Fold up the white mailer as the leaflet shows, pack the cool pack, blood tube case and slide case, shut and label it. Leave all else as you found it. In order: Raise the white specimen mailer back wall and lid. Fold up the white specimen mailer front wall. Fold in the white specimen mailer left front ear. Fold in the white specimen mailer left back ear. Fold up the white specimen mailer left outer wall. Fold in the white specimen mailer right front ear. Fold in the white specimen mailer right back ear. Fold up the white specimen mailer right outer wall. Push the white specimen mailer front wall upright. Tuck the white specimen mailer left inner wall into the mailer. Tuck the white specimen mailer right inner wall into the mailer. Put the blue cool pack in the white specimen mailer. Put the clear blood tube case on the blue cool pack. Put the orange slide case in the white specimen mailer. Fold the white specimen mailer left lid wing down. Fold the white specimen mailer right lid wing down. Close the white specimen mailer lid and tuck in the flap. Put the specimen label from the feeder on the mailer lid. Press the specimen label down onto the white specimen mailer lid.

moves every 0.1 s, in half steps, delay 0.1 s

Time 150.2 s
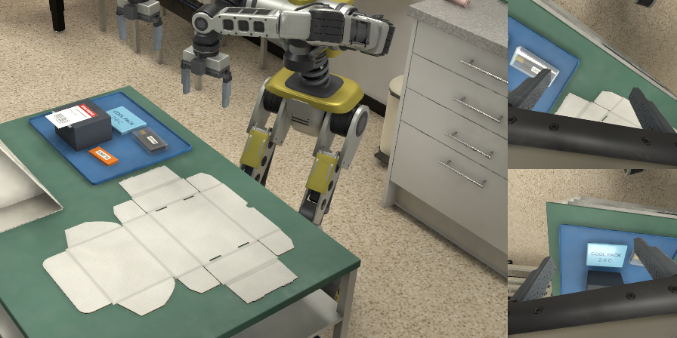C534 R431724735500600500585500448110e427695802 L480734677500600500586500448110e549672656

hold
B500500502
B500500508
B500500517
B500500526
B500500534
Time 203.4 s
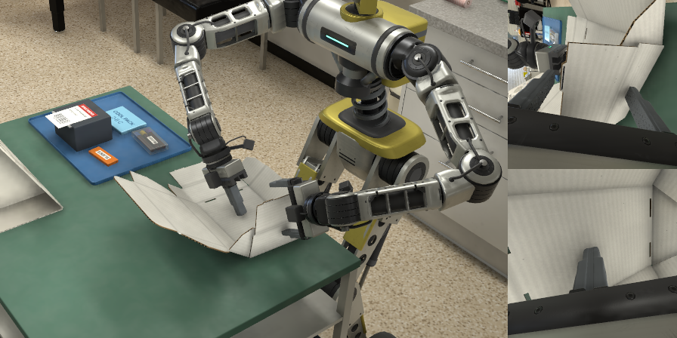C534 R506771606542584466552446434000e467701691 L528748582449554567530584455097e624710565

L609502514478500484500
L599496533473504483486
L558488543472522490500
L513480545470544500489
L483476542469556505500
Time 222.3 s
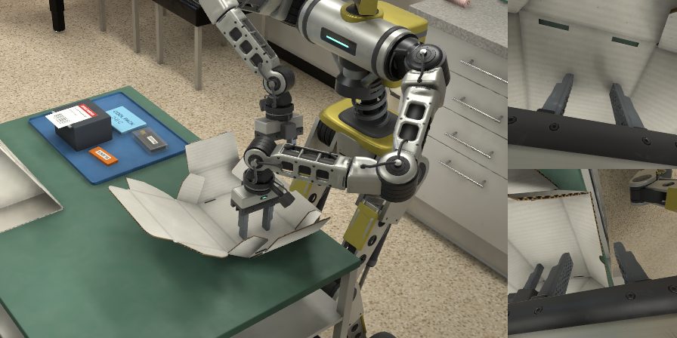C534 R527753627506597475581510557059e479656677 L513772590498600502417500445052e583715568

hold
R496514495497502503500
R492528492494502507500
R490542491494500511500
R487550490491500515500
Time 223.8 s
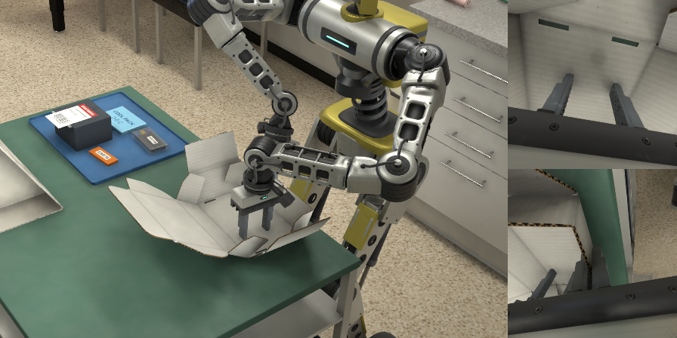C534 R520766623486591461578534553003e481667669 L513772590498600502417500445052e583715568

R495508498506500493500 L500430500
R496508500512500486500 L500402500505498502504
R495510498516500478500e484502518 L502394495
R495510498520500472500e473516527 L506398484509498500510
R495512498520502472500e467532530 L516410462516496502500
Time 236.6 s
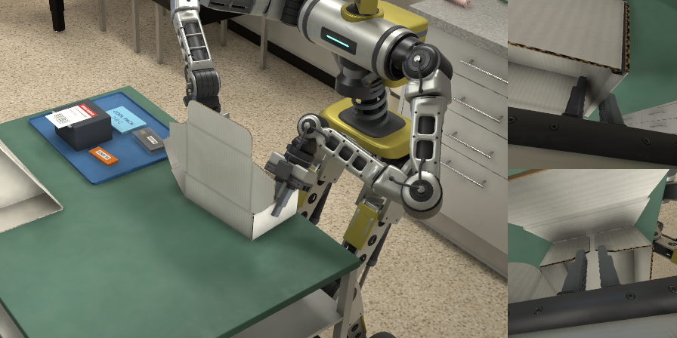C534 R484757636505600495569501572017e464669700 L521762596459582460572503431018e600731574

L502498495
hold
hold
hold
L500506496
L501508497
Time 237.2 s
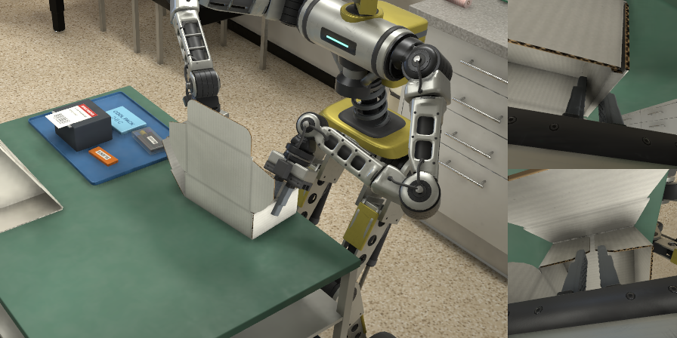C534 R484757636505600495569500572017e464669700 L521761596460583460572502431017e599731575

L501506497
L502500495
hold
hold
hold
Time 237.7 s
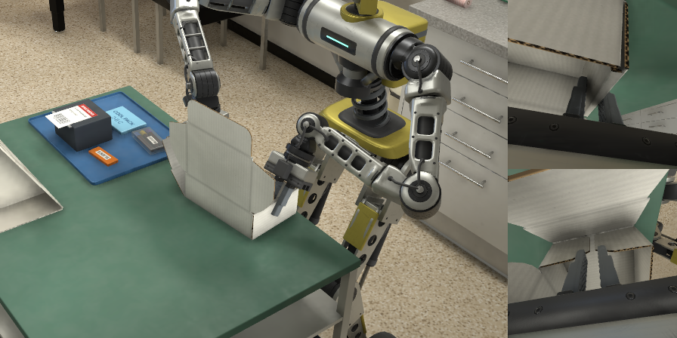C534 R484757636505600495569500572017e464669700 L521761596460583460572502431016e599731574

L502510495
L504516494
L504520494
L504524494
L504526494
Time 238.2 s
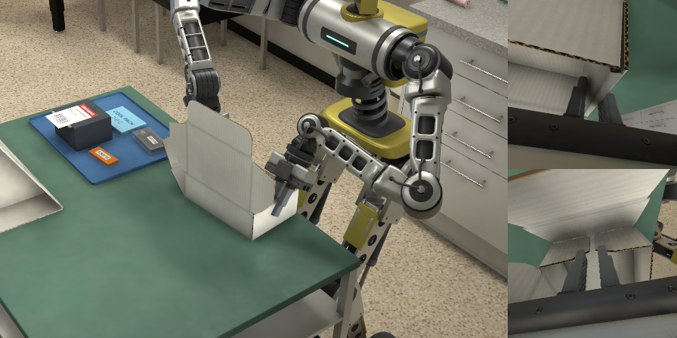C534 R484757636505600495569501572017e464669700 L521762596459582460572502431016e600731575

hold
hold
L503516497
L501508497
L501504497
L501500497
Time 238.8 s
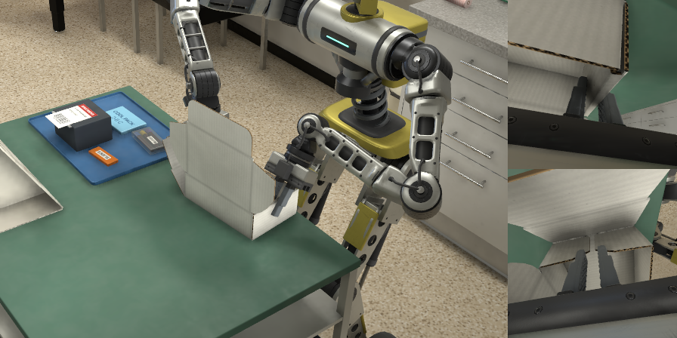C534 R484757636505600495569500572017e464669700 L521762596459582460572502431016e599731575

hold
hold
hold
hold
L501506497
L499508498
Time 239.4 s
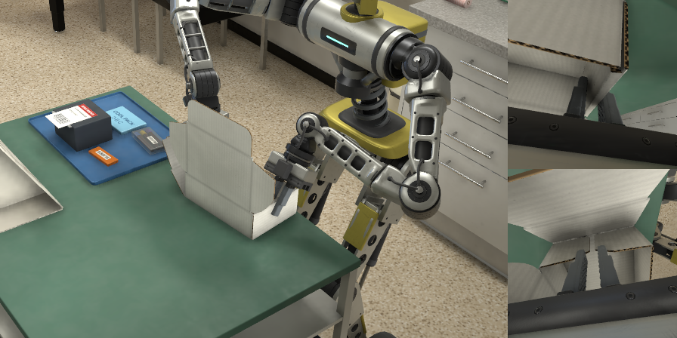C534 R484757636505600495569500572017e464669700 L521762596460583460572501431016e599731575

L501504497
L501500497498500496490
hold
L501500497498500496493
L499502498499500498494
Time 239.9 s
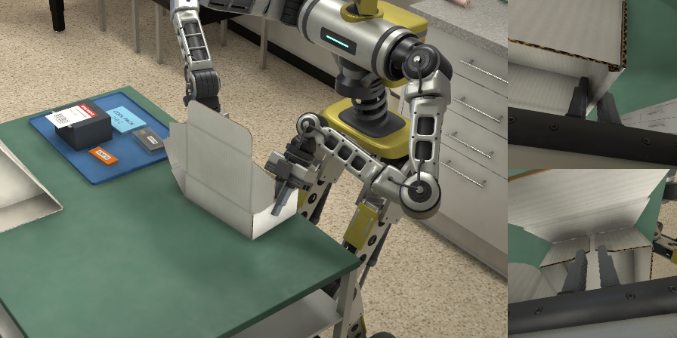C534 R484757636505600495569500572017e464669700 L522761596460583460572501431013e599731575

L499502498499500498494
L499502498498500496494
hold
L499502498
L499502498499500498500
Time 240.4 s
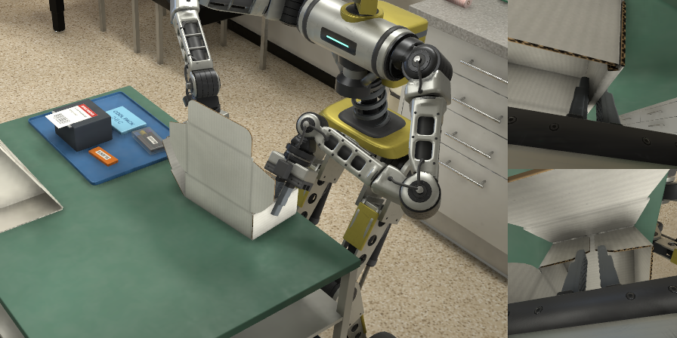C534 R484757636505600495569500572017e464669700 L522761596461583460572501431012e599731575

hold
hold
hold
R501516502 L497522499
R502516499 L496540502
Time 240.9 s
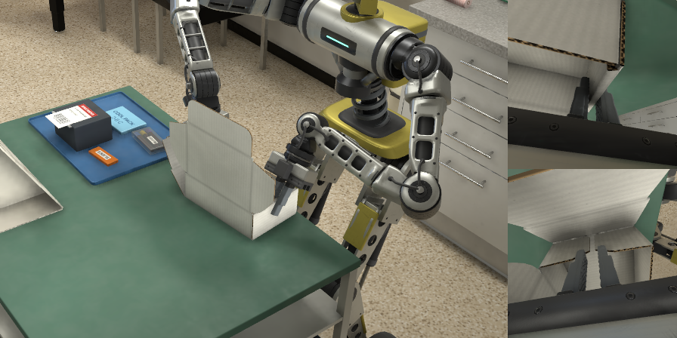C534 R484757636505600495569500572017e464669700 L522761596461583460572501431011e599731575

L496552502
R500516500 L498558501e504508505
L497558503
L498554501
L498546501
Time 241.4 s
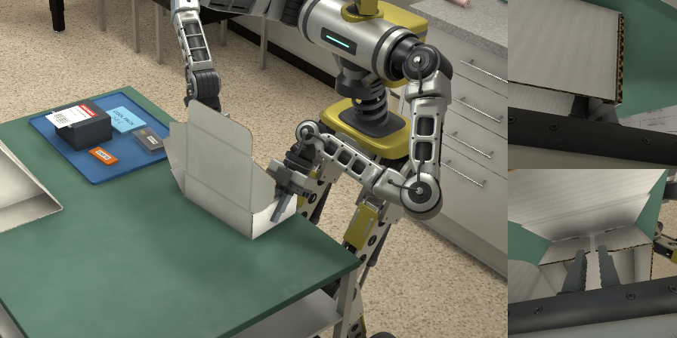C534 R484757636505600495569500572018e464669700 L522767596461582458572500431009e600732575

L498546501504500498496
L498546501
L497544499500500500500
hold
hold
R498486512502506495500e500484515 L496528500
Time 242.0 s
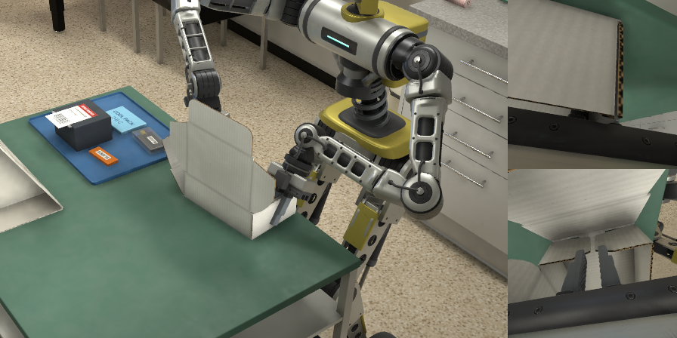C534 R484757636504600495569501572018e464669700 L522769596462583460572500431009e600733576

R498456520500514491503 L496516502
R491436524499522487500 L497514499
R481430526499532483500 L495512498
R469444524496544476500 L483512490499502503504
R459460522496552471500e495504570 L467512479499504503500
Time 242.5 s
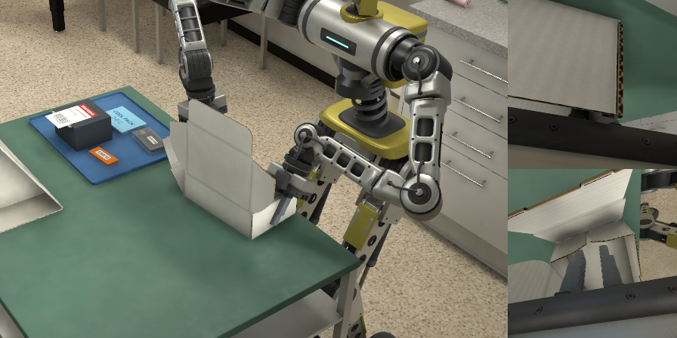C534 R482745641512599493580494560021e463664711 L522769596462583460572500431009e600733576

R454470520496554471500e498510560 L453512466498506501500
R453472518496554471504e499514559 L443512459498508501500
R451480519495554469500e501518558 L440512456497508503500
R450488520495554469500 L442512457497508503500
R449500522495556469500 L450512461497508503500
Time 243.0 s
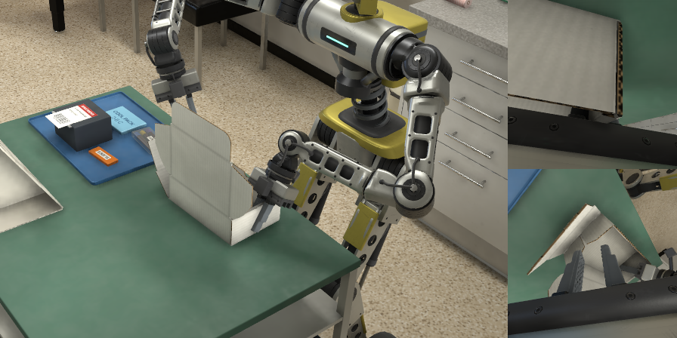C534 R470736647532592476595471515025e463667729 L510769588460584463567500426009e595730574

R449510522496556471500 L460512469497506503500
R445520524496554471500 L477514482
R445528524496554471503 L490516491
R451536517495556469500 L496516495497500503500
R462546508496554471500
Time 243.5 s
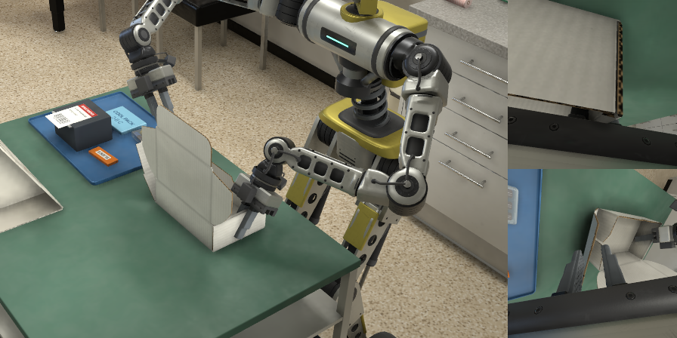C534 R456739654538580454579446470028e465676741 L502769583458584465564500423009e591728574

R479560492495552474500e503542516
R495564474495546474500
R520546456493528479500
R541520443488510488500e495530483
R550506439487502490500
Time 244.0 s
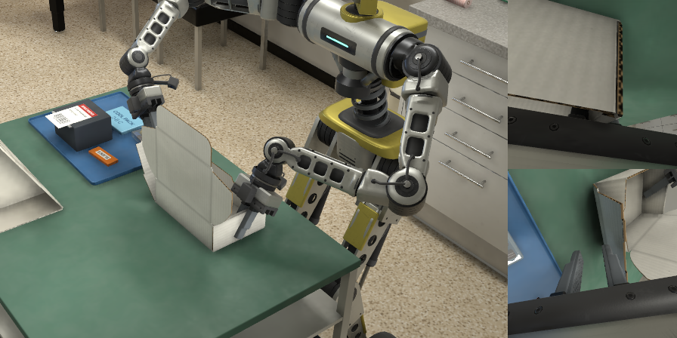C534 R453752650533568435544428447028e465685744 L502769583458584465564500423009e591728574

R550506439486500488500
R547506438487500490500e496536476
R546508441491500493503e497540473
R541508449501500502500e493516464
R536510456514500512510e488478457
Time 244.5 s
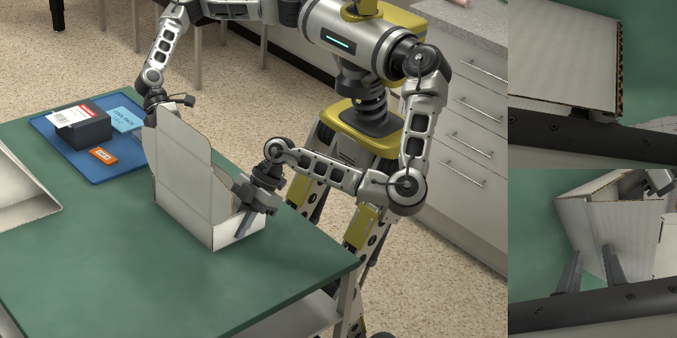C534 R466753633538557427537419455028e463694737 L502769583458584465564500423009e591728574

R528510468530500524500e483434435
R524510474543498534509
R508508483547500543500e497396403
R498508486544504546510e509414405
R490510478529510553500e520426400
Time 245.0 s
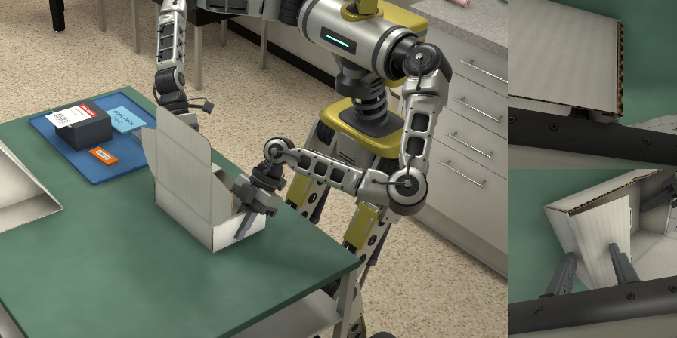C534 R472755626521582447554445436047e461677719 L502769582458584465564500423009e591728574

R484514474516514558500e525444406
R483514481506512559500e520482426
R488516488500510556488e507522451
R491518493497508543500e498544470
R498522494498502525481e499540478
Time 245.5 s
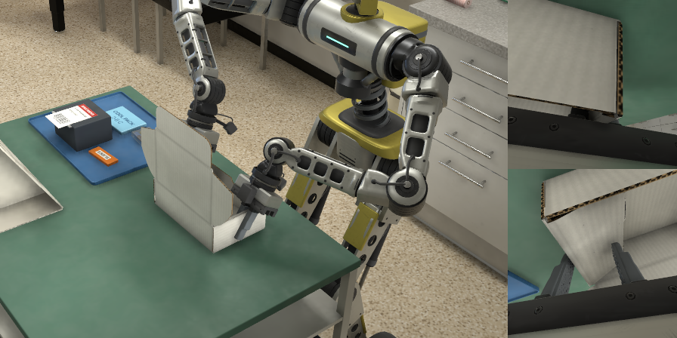C534 R469758622470587461563488424047e465668698 L502769582459584464565499424009e591728574

R494530502504500514500e499538487
R500538504509498507490e496544495
R495534509507498501478e491540510 Le503500501
R493522509503498497490e491530519
R494518511503500497490
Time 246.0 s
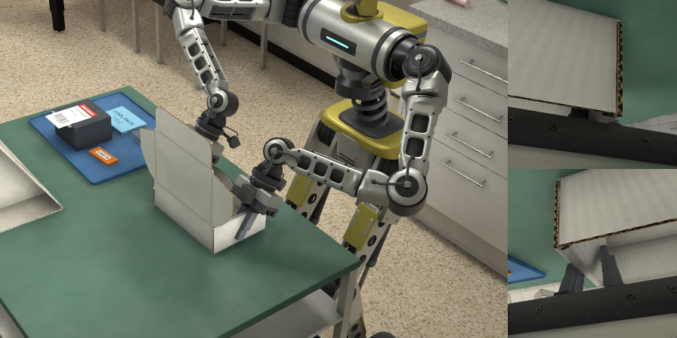C534 R467762624456582464564500423021e464677697 L502769581459584464565499424009e591728573

R492516512504502498490
R492514512504502498490
R493514509506502499500 L495516504
hold
hold
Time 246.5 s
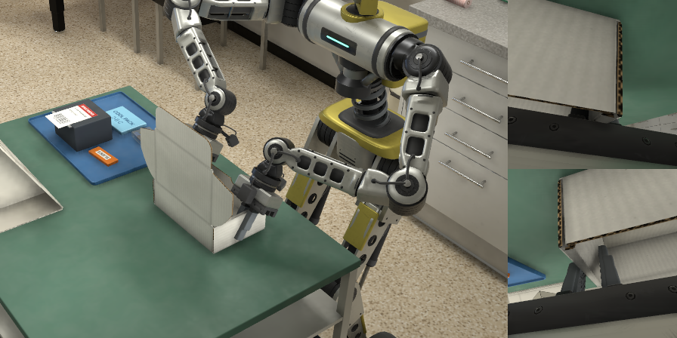C534 R467762624457582462564498423018e463678700 L502769582459584464565499424009e591728573

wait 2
R496512506
R497508503
R498504505
R496500506
hold
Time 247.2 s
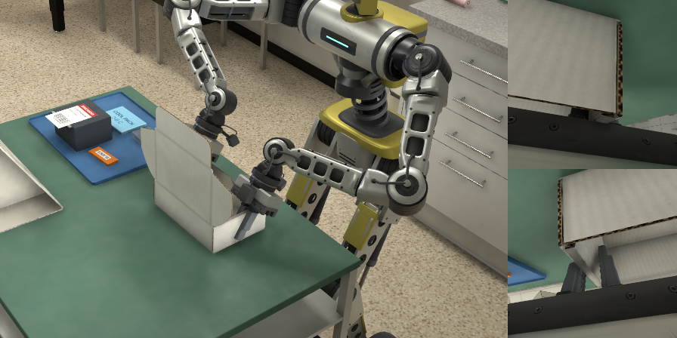C534 R467762624457582463564499423018e463678699 L502769582458584464564499423009e591728573

hold
hold
R496506500
R497508499
R496504500
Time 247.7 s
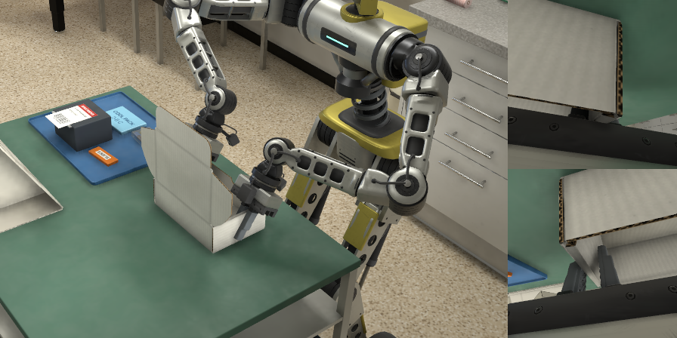C534 R467762625458583464564499423017e463678699 L502769582458584465564500423009e591728573

R494502502
R494500502
hold
R496502500503500501490
hold
hold
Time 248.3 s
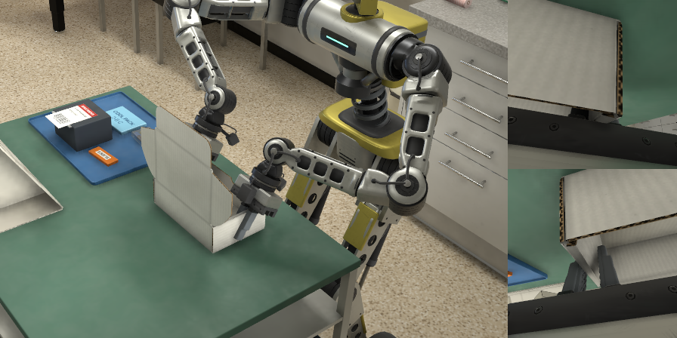C534 R467761625458583463564499423016e463678700 L502769582458584465564500423009e591728573

hold
hold
hold
R497502499503500503493
R497502499503500503493
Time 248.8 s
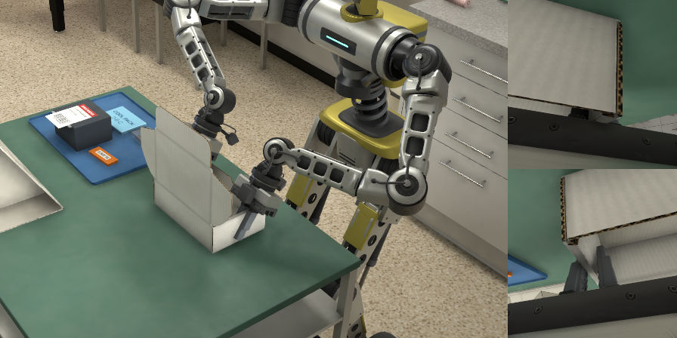C534 R467761625458583463564498423014e463678700 L502769582458584465564500423009e591728573

R497502499503500501493
hold
hold
R497510499
R498518501
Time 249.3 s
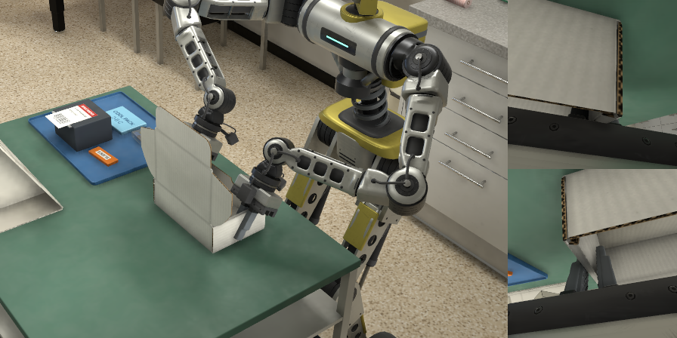C534 R466761625458583464564499423013e463678700 L502769582458584465564500423009e591728573

R496524502
R496528502
hold
R496528502504502500500
hold
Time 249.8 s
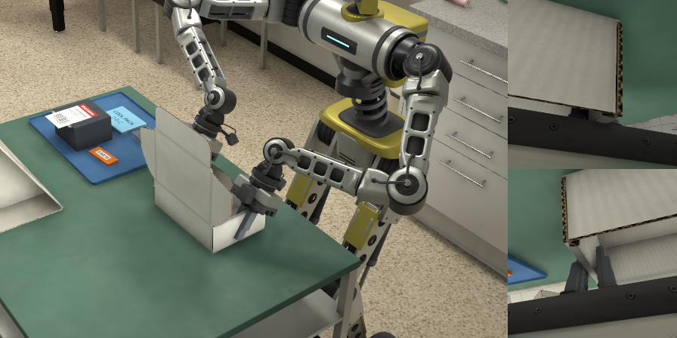C534 R466761625457582463564499423012e463678700 L502769582458584465564500423009e591728573

hold
R500520500
R501512497
R501506497
R499504498
R499502498
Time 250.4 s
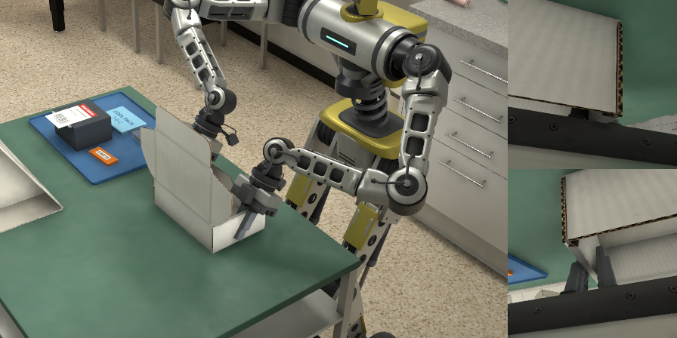C534 R466761625457582463564499423012e463679700 L502769582458584464564499423009e591728573

hold
hold
hold
hold
R501524497e503508486 L496516502
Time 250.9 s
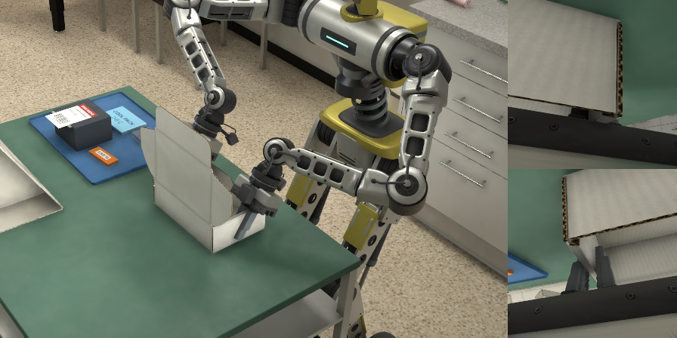C534 R466761625457583464564500423011e463678700 L502769582458584465564500424009e591728573

R501542497e504522483
R502552499e504530483 L496514500
R502558499e501534487
R504552498
R504546500
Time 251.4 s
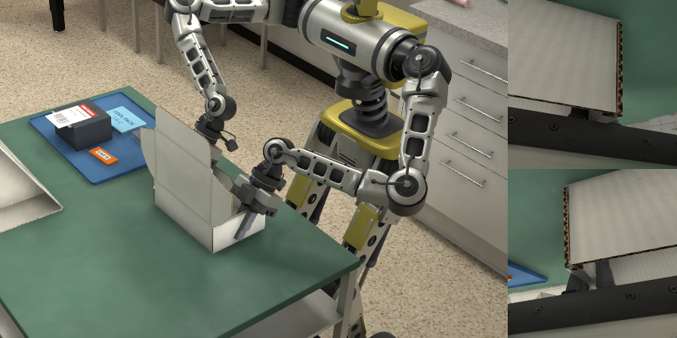C534 R466766625456582464564501423010e463681698 L502769582459584464564499424009e591727573

R504548500501502497497e501540497
R504548500e501548502
R504546498e502544499
Re503532492
R504544498498500501497
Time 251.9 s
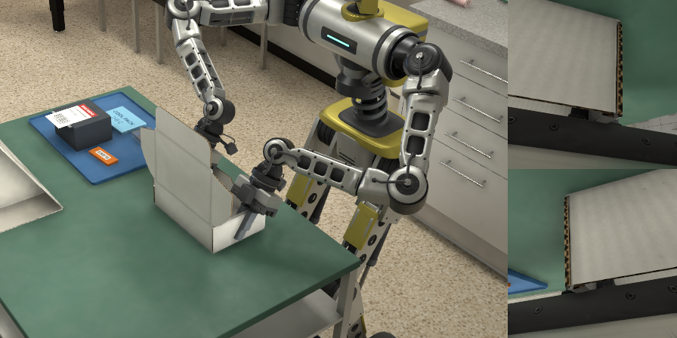C534 R466769625457583465564500423010e463685699 L502769582458584464564500423009e591727573

R504544498498500501497
hold
R504544498498500501497
R504540498498500501497
R502524499498500501497 L496508502
R502506499498500501497 L496502500
